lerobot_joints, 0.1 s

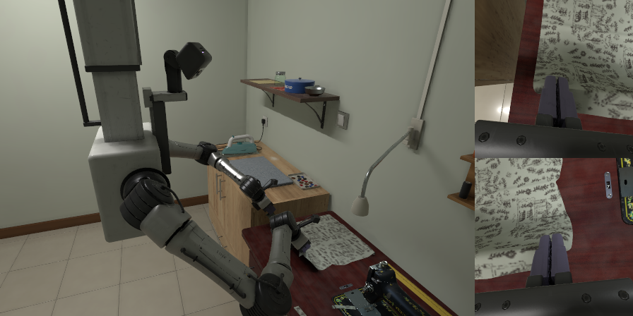R joints 47 35 -65 103 -156 72 59, 582 -156 894, 62 4 -79, 6 -100 -1, 2. L joints 66 33 -92 103 28 -70 -99, 575 119 894, 62 -1 -79, -1 -100 1, 2. Torso joints 378. Base. Camera 47 -875 1608, 31 87 -38, 94 -34 0
{"right_j1.pos": 46.7, "right_j2.pos": 35.3, "right_j3.pos": -65.3, "right_j4.pos": 102.8, "right_j5.pos": -155.9, "right_j6.pos": 72.4, "right_j7.pos": 59.4, "right_grip.pos": 2, "left_j1.pos": 65.7, "left_j2.pos": 33.4, "left_j3.pos": -91.9, "left_j4.pos": 102.5, "left_j5.pos": 28.3, "left_j6.pos": -69.9, "left_j7.pos": -98.6, "left_grip.pos": 2, "t1.pos": 378.2, "forward.pos": 0.0, "left.pos": 0.0, "turn_left.pos": 0.0}

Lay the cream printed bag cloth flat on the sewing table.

{"right_j1.pos": 41.3, "right_j2.pos": 36.9, "right_j3.pos": -66.8, "right_j4.pos": 106.0, "right_j5.pos": -160.1, "right_j6.pos": 72.2, "right_j7.pos": 62.4, "right_grip.pos": 0, "left_j1.pos": 61.2, "left_j2.pos": 34.3, "left_j3.pos": -94.1, "left_j4.pos": 105.5, "left_j5.pos": 23.8, "left_j6.pos": -71.0, "left_j7.pos": -94.9, "left_grip.pos": 0, "t1.pos": 378.2, "forward.pos": 0.0, "left.pos": 0.2, "turn_left.pos": 0.0}
